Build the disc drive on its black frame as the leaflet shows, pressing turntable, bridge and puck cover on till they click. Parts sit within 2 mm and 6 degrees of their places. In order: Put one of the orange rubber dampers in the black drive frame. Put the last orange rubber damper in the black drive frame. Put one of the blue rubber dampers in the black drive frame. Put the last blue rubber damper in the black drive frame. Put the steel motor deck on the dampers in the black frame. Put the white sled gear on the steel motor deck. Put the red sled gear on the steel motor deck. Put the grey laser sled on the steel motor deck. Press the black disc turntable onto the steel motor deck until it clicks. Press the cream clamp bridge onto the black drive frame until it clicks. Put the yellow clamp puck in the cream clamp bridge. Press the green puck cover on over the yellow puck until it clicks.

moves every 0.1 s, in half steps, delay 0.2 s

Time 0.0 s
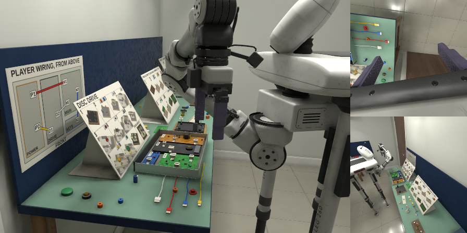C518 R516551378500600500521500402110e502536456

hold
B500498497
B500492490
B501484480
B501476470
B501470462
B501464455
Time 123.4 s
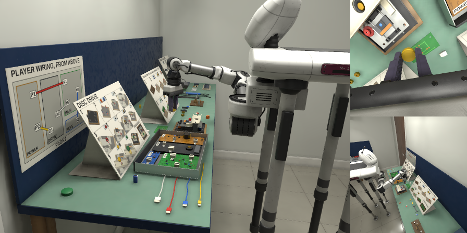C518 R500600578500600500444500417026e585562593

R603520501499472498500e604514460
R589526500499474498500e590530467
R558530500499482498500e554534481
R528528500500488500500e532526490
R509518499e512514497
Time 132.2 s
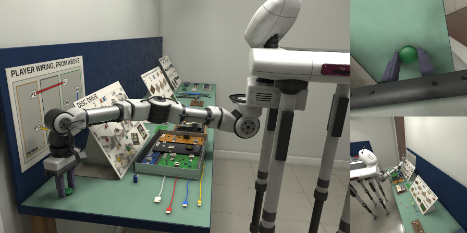C518 R418626429501600500469501405034e483574491

R503440501
R510418501
R528408500
R549414501
R575436501
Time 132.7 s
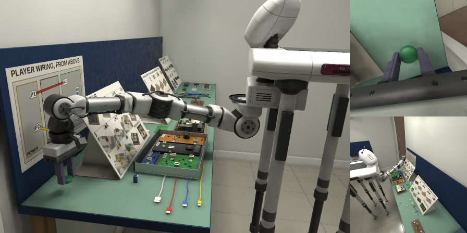C518 R420611429500600500469500405034e485566490

R596460505
R609484514
R613496528
R606502548
R596504566501500497500
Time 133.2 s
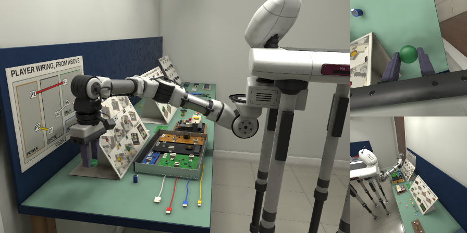C518 R443601432499600500469500405034e486556511

R585502582e518504606
R575502593e520514607
R563502600
R558502603
R556502604
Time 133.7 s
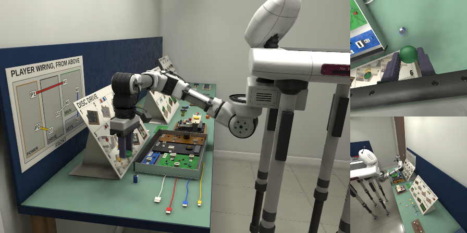C518 R464601453500600500469500405034e492556538

R554502605
R553502606
R555502607
R555502607e579512592
R554500605e591504588
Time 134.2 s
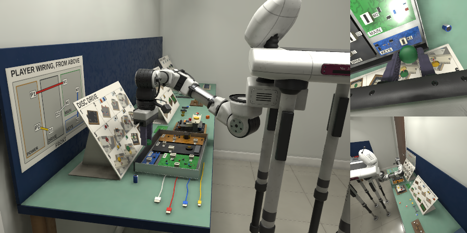C518 R478601479500600500469500405034e507558564

R554500605e596510582
R554500605
R554502605e605532572
R553500606e620518563
R553500606e639498552
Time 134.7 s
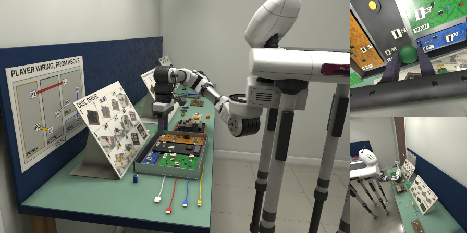C518 R491601506500600500469499405034e531563585

R554500605e645502543
R554500605e649502529
R554500605e651500514
R554500605e650496501
R554500605e644496487
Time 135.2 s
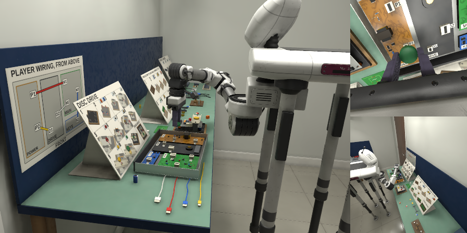C518 R505601533500600499469499405034e568564595

R553500603e639492474
R553500603e623498468
R553502603e612502465
R553504603e597504463
R549510597e578518471
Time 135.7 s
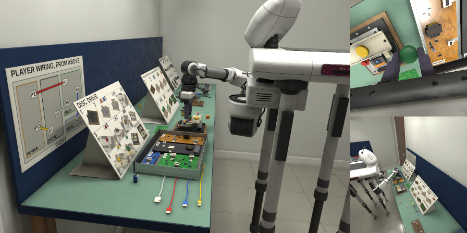C518 R518602560500600499469499405034e602564589

R543516586e559532481
R529522560
R517522532
R504514511
hold
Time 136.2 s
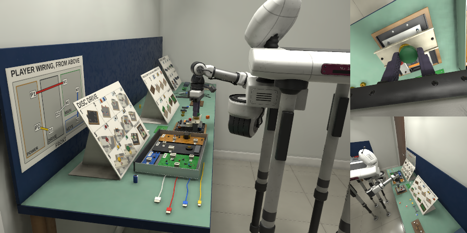C518 R528606578500600499469499405034e615570584

hold
hold
R500502500
R500504500
R500508500
R500510500
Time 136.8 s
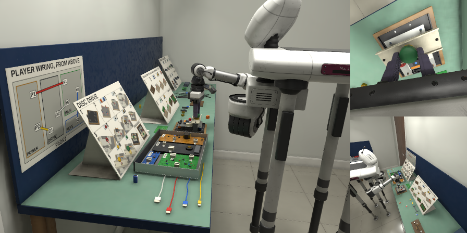C518 R528607578500600500469500405034e615570584

R500512500
R500510500
R500510500
R500510500
R500508500
